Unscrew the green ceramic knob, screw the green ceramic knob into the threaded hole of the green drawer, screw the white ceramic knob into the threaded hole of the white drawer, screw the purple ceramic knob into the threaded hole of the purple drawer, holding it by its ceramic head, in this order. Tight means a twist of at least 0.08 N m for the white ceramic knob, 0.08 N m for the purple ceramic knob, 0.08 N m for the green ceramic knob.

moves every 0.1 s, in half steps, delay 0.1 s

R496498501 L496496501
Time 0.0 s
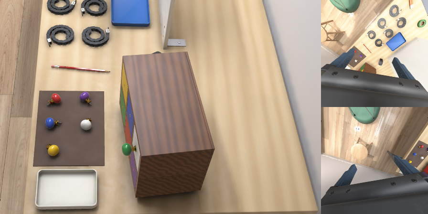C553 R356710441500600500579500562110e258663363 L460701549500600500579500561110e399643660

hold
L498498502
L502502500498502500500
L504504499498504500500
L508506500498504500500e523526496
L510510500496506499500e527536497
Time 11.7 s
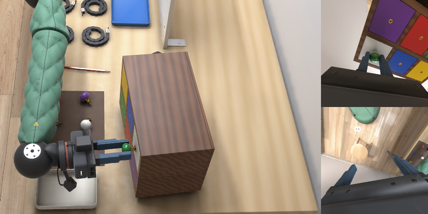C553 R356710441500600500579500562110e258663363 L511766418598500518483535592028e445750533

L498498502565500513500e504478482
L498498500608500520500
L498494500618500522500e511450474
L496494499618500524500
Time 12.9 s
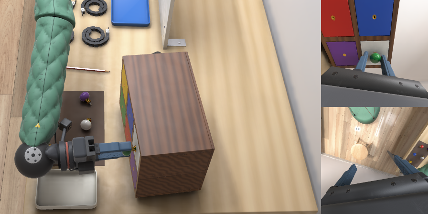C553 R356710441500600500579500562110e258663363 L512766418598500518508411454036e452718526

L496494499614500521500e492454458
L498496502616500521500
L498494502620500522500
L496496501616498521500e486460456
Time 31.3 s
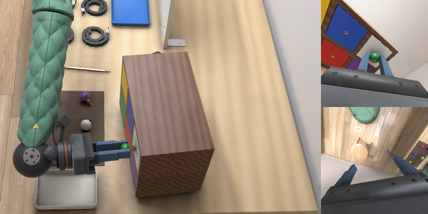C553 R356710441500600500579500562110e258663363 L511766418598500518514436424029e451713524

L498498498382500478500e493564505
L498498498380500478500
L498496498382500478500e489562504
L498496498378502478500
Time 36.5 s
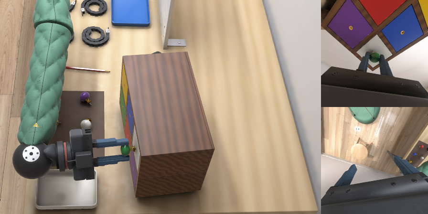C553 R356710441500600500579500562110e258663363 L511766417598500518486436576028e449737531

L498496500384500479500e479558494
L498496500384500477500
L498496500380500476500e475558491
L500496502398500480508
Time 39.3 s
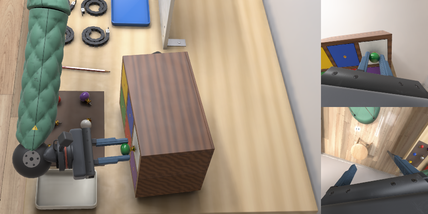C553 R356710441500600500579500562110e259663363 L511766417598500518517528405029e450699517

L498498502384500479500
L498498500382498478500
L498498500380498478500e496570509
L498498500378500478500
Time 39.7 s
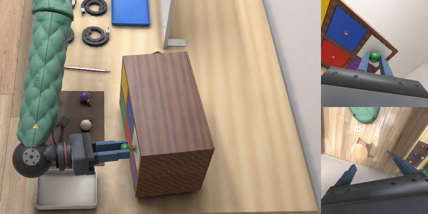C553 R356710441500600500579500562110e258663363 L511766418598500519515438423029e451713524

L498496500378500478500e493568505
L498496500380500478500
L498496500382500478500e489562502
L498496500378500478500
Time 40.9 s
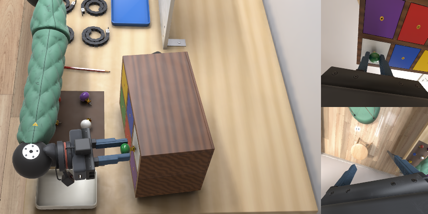C553 R356710441500600500579500562110e258663363 L511766418598500519481518597029e445749533

L500496500429502486500
L500496500473502495500
hold
hold
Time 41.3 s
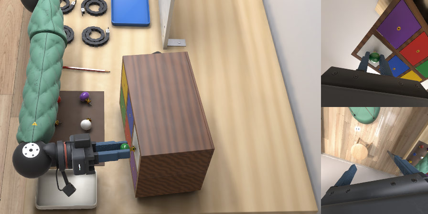C553 R356710441500600500579500562110e259663363 L511766418598500518484548586029e444752533

L500496500547500507510
L500496500595500517507e511460484
L500496500616500521500
L500494502618500522500e512450480
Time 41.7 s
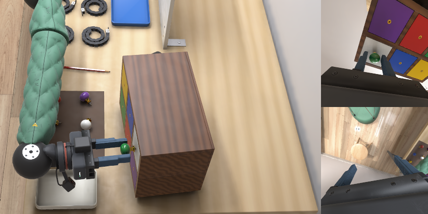C553 R356710441500600500579500562110e258663363 L511766417598500518482495598036e447745532

L496494501618500522500
L496492501618500522500e509450475
L496494501618500524500e508450471
L498494502616498523500
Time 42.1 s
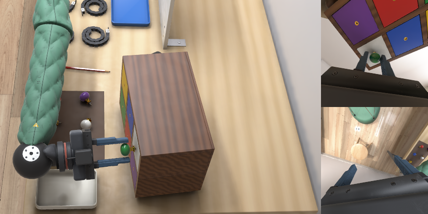C553 R356710441500600500579500562110e258663363 L511766417598500518489419557036e450733531

L498496502614498521500e501456465
L496496499618500522500
L496494499618500524500e499450463
L496496499618500524500
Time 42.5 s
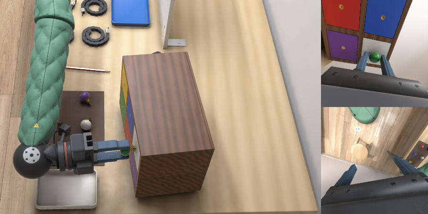C553 R356710441500600500579500562110e258663363 L511766418598500518505403475036e451722527

L496492499614500521500
L496496501616500521500e493458462
L498494502618500522500
L498494502618500522500e489454453
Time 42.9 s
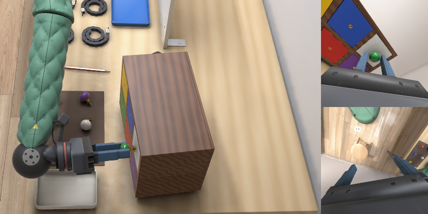C553 R356710441500600500579500562110e258663363 L511766418598500518516458411036e451710523

L496496499616498521500
L496494499612498520500
L496496501588500518500e486470458
L496494501557500511490
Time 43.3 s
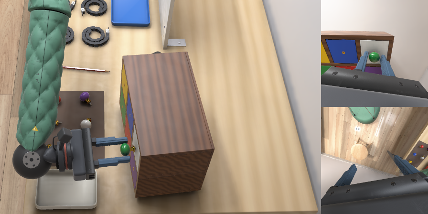C553 R356710441500600500579500562110e258663363 L511766417598499518517529406036e450702518

L498496502510500502500
L498498502468500496500
L498498502425500487500
L498498502396500481500e502562509
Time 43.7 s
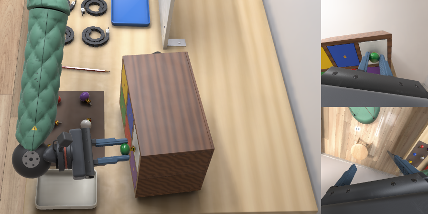C553 R356710441500600500579500562110e259663363 L510766417598500518518518403028e450702518

L498498502386500479500
L498498502380500478500
L498498502380500478500e498568512
L498498500378500478500
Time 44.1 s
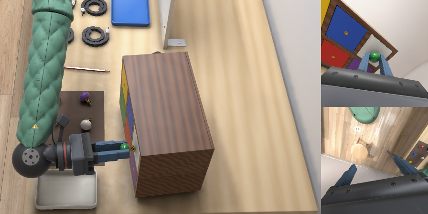C553 R356710441500600500579500562110e258663363 L510766418598500518514437423028e452713524

L498498500380500478500e493564507
L498498500380500478500
L500496500380500478500
L500496500382500480500e487564502
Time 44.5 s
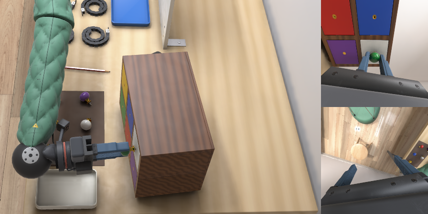C553 R356710441500600500579500562110e258663363 L510766418598499518500400498028e451725528

L500496500378500480500
L500496500380500478500e484562499
L500496500380500476500
L500496500382502478500e482560498
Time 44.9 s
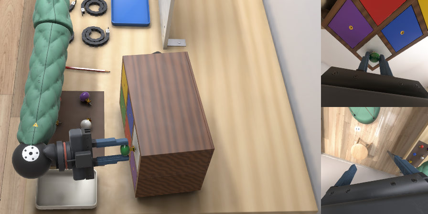C553 R356710441500600500579500562110e258663363 L510766418598500519486435575028e449737531

L500496500380502478500
L500496500380500478500e477558491
L500496500382500478500
L500496500396502479508e478550489
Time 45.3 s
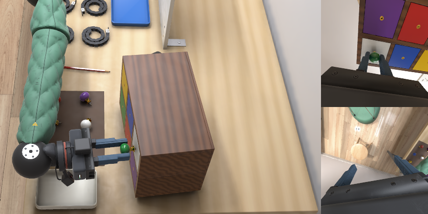C553 R356710441500600500579500562110e258663363 L510766418598501519481518597028e445748533

L500496500476502495500
L500496500563500511500
L500496500608500520500e513454478
L498494502616500521500
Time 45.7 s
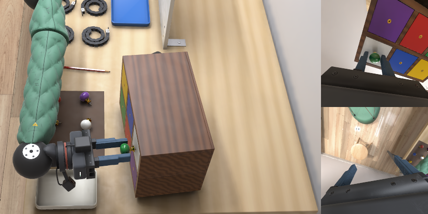C553 R356710441500600500579500562110e258663363 L511766417598500518482493598036e447745533

L498492502614500521500e511450478
L496496501616500521500e507452473
L496494501618500522500
L496494501616500523500e504456468
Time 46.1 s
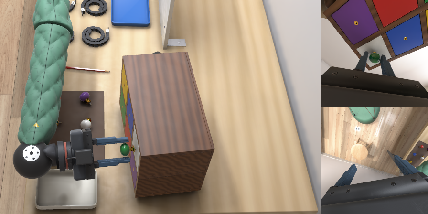C553 R356710441500600500579500562110e258663363 L511766418598499518489419558036e450734531

L498496500616498523500
L498494500616498521500e501450465
L496496499618500522500
L496494499618500522500
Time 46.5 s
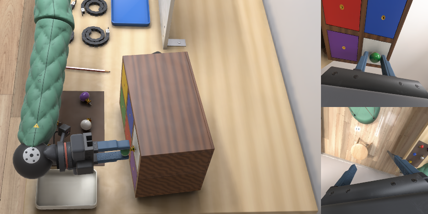C553 R356710441500600500579500562110e258663363 L511766417598500518504403475036e451722527

L496496501616500523500e495454462
L496494501618500524500
L496494501616500521500
L496496501618500522500e489456455
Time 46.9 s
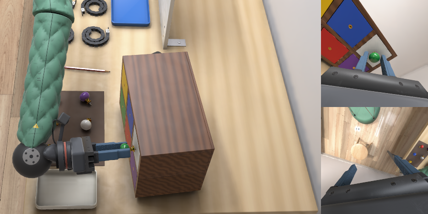C553 R356710441500600500579500562110e258663363 L510766418598500518515447416036e452713524

L496496499618498522500
L496494499612498520500
L498496502592500518500e486470456
L498494502559500512489
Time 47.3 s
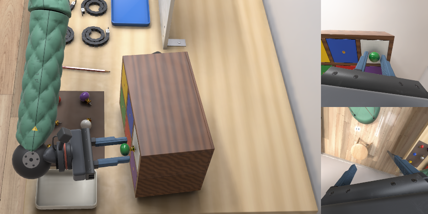C553 R356710441500600500579500562110e259663363 L510766417598500518517535408036e450699517

L498494502512500502500
L496496501467500493500
L498498502425500487500
L498498502396500481500e502560511
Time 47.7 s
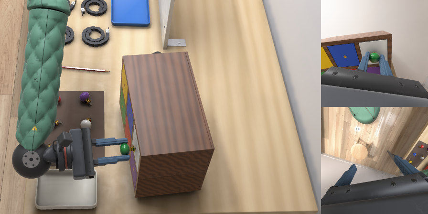C553 R356710441500600500579500562110e259663363 L510766417598500518518518403029e450702518

L498498502386500479500
L498498500382500478500
L498498500378500478500e498570512
L498498500380500478500
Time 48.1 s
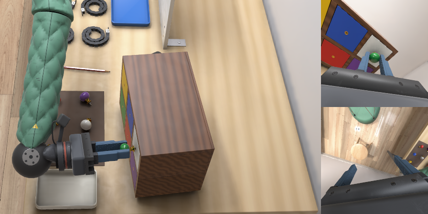C553 R356710441500600500579500562110e258663363 L510766418598500518514437424029e451713524

L498498500382500478500e493566507
L498496500382500478500
L498496498378500478500e488564500
L498496498380502478500
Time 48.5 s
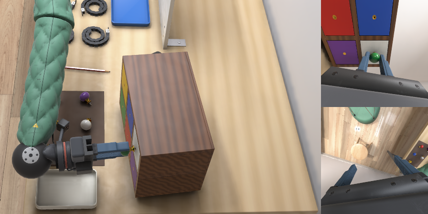C553 R356710441500600500579500562110e258663363 L510766418598500519500400499029e451725528

L498496498380502478500
L500496500382502478500e486560499
L498494500378502478500
L498494498382502478500
